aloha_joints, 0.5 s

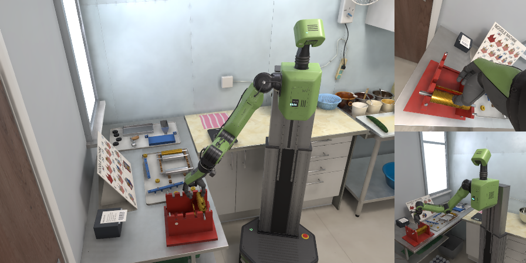R joints 24 30 90 -108 73, 504 -431 1025, -3 14 -99, 10 -98 -14, 39, tips 15 20 124, 24 74 126, 6 74 126, -10 40 66. Torso joints 856. Base. Camera 1590 -177 1973, -85 -19 -49, -20 98 -3
[0.414, 0.531, 1.566, -1.893, 1.266, 0.40, 0.015, 0.020, 0.124, 0.024, 0.074, 0.126, 0.006, 0.074, 0.126, -0.010, 0.040, 0.066, 0.856, 0.000, 0.000, 0.000]

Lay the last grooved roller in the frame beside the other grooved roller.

[0.417, 0.531, 1.560, -1.888, 1.263, 0.40, 0.015, 0.020, 0.125, 0.024, 0.074, 0.126, 0.006, 0.073, 0.126, -0.010, 0.041, 0.066, 0.856, 0.000, 0.000, 0.000]
